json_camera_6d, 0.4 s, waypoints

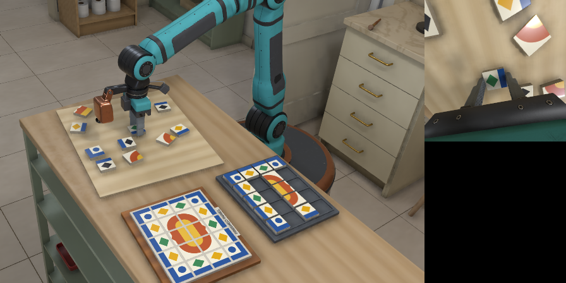R -234 -45 1593, -9 80 60, 47 56 -68, 44. Camera 1824, 9 -80 -60
{"arm": {"position": [-0.234, -0.045, 1.593], "rotation": [0.876, -0.224, 0.427, 0.474, 0.562, -0.678], "gripper": 0.044}}

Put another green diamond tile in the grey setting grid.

{"arm": {"position": [-0.231, -0.057, 1.582], "rotation": [0.876, -0.223, 0.428, 0.474, 0.562, -0.678], "gripper": 0.035}}
